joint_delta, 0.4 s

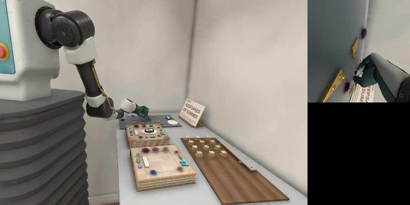R joints 23 0 51 -66 -30 9, 609 -330 20, 24 -80 -55, 96 29 0, 10, tips 15 30 125, 15 65 126, 6 44 75, -10 40 66, -21 39 60. Torso joints 462. Base. Camera -489 -529 398, 96 15 -23, 16 -98 5

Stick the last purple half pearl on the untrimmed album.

R500500500500500500490t500507500i501494500m500500500r500500499l500500500 B500500500
